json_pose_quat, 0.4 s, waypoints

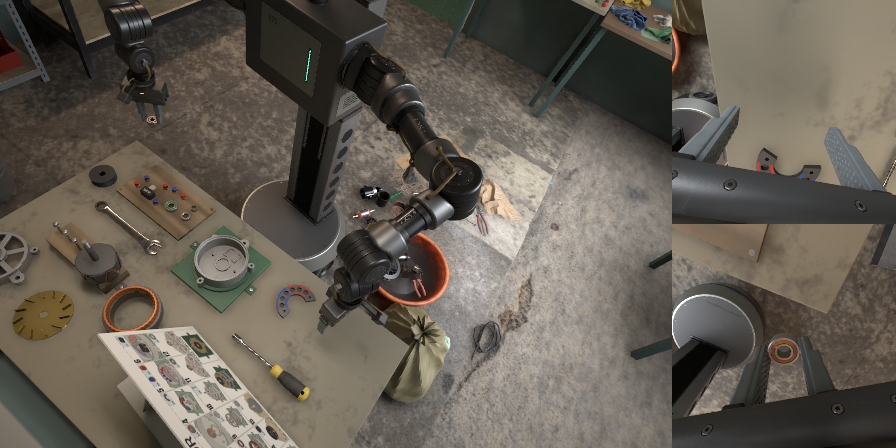R 439 -234 111, 0 1 -100, 65 -76 0, 31. L 480 559 73, 0 -1 -100, 100 -10 0, 88. Base. Camera 854 664 973, -52 -26 -81, -65 73 18
{"right": {"position": [0.439, -0.234, 0.111], "rotation": [0.002, -0.939, -0.345, -0.002], "gripper": 0.031}, "left": {"position": [0.480, 0.559, 0.073], "rotation": [0.004, 0.740, 0.672, -0.002], "gripper": 0.088}, "base": [0.000, 0.000, 0.000]}

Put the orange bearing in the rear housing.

{"right": {"rotation": [0.002, -0.938, -0.346, -0.002], "gripper": 0.001}, "base": [-0.002, 0.000, 0.041]}
